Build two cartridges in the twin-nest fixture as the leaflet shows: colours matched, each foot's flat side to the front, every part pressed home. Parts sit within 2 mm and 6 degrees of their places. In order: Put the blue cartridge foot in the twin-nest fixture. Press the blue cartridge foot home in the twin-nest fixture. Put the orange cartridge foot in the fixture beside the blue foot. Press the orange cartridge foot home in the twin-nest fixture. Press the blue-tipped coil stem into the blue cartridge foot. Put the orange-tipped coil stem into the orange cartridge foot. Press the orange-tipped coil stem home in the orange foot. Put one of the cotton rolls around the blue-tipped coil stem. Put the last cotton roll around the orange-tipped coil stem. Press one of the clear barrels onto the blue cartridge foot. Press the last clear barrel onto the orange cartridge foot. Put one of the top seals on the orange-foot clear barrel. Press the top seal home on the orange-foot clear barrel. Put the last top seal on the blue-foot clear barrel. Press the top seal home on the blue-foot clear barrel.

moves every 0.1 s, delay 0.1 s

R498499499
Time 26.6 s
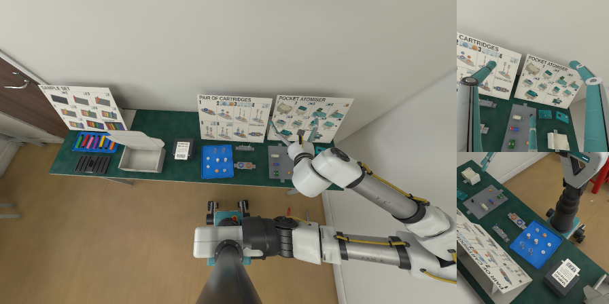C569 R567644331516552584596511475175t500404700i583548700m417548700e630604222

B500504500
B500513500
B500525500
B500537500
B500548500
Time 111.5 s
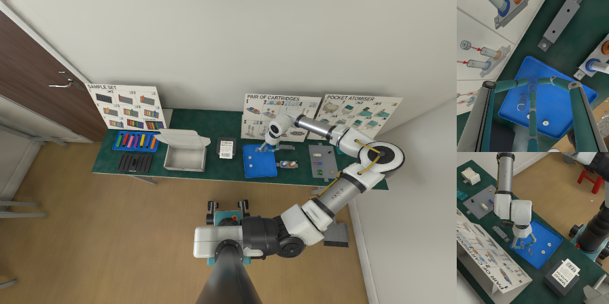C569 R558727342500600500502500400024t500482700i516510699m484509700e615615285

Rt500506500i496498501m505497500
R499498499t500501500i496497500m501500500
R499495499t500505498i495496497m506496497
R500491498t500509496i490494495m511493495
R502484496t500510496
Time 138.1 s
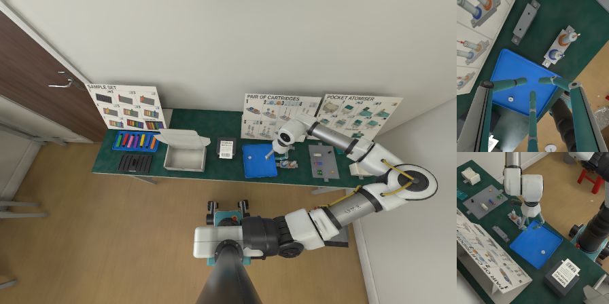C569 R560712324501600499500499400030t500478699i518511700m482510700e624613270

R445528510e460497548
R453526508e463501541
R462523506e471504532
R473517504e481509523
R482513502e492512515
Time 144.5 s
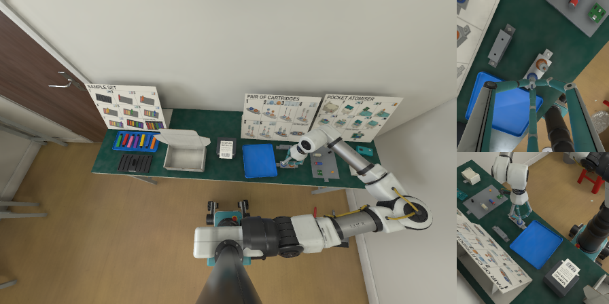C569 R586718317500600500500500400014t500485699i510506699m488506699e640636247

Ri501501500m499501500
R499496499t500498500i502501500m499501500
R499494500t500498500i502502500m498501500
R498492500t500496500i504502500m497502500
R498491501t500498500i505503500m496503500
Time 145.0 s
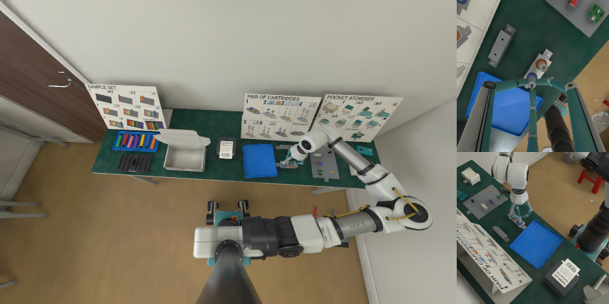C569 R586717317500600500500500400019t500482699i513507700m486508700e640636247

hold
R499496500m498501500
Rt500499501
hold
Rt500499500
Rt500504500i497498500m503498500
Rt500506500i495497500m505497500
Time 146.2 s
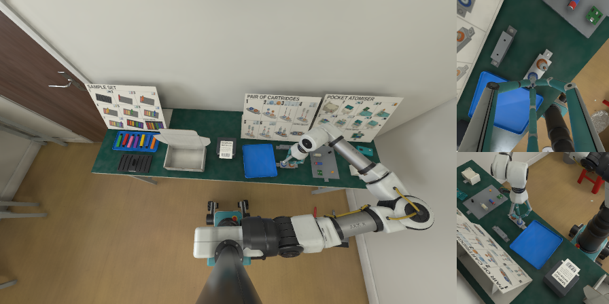C569 R585715317500600500500500400011t500488700i510506700m489506700e640635247

R499501499t500506500i495497500m505497500
R499502499t500505500i495497500m505497500
R499503499t500504498i495497497m506497497
R499503499i495497497
R499503499
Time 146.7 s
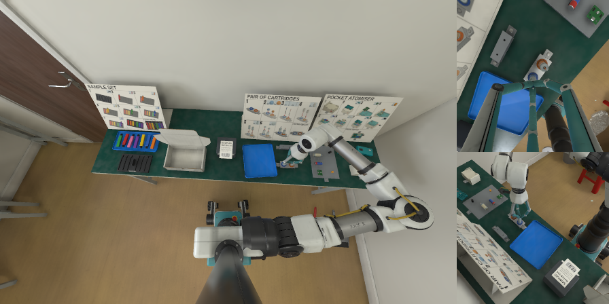C569 R585716317500600500500500400000t500495700i505503700m494503700e640635248

R499503499i495498498
hold
hold
R500500499t500501499i497499499m503499499
R500499499t500500501i500500501m500500501
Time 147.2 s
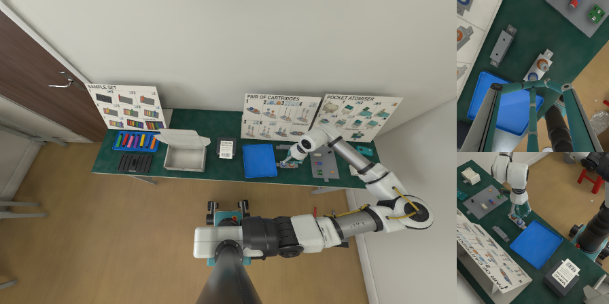C569 R585717318500600500500500400000t500495699i505503699m494503699e640635248

Rt500499500i501500500m499501500
R499498499t500498500i502501500m498501500
R499494499t500497500m498501500
R499488499t500497500i503502500m498502500
R499481499t500492500i507504500m493504500
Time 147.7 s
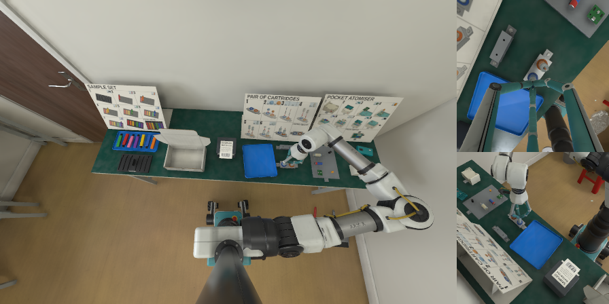C569 R586716317500600500500500400004t500492699i507504699m492504699e640635247

R498476499501500499500t500487500i512507500m488507500
R498470498507500497500t500485500i513508500m487507500
R497466496512500495500
R497464494517500493500
R497464494519500492500
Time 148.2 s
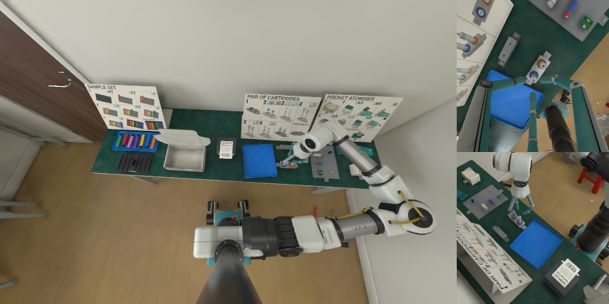C569 R585705317503600507500507400037t500475699i522512699m478512699e640635244

R497465495520500491500
R497466495521500491500
R497469495520500491500
R497474496518500492500
R497480497515500493500
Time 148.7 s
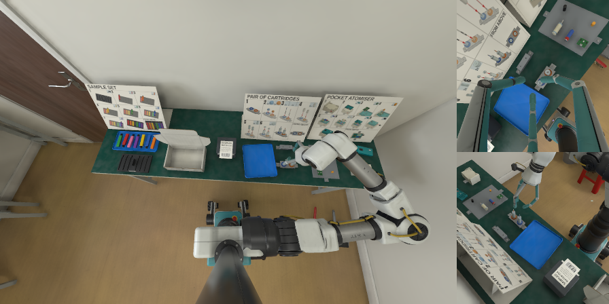C569 R586690318515591538503538407040t500474699i523513699m477513699e642644238

R497486497512501495500
R498491498508501496500
hold
hold
hold
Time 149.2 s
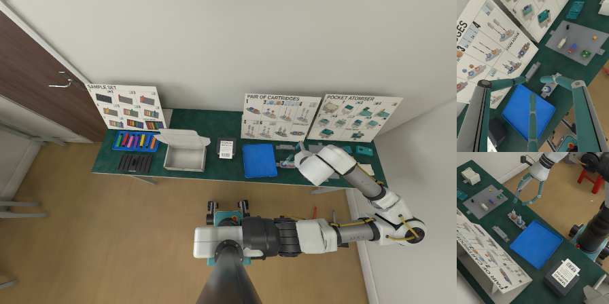C569 R586683318523582553506553415040t500474699i523513699m477513699e643646237

hold
hold
hold
hold
hold
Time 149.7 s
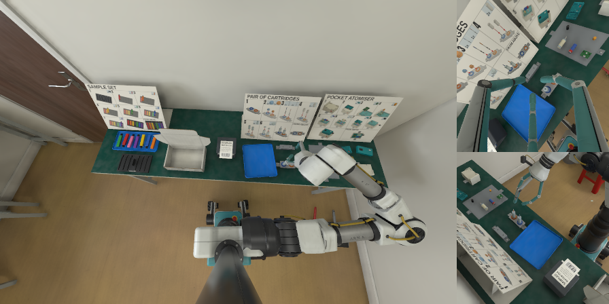C569 R586683318523582552506553415040t500474699i523513699m477513699e643646237

hold
hold
hold
hold
hold
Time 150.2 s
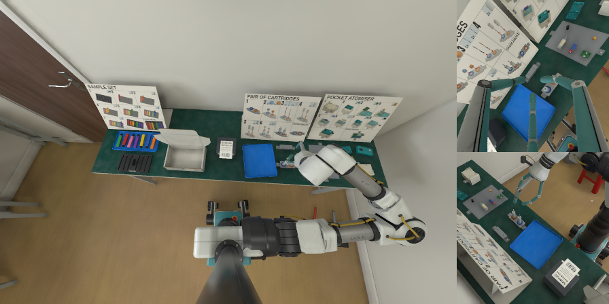C569 R586683318523582552506553415040t500474699i523513699m477513699e643646237

done
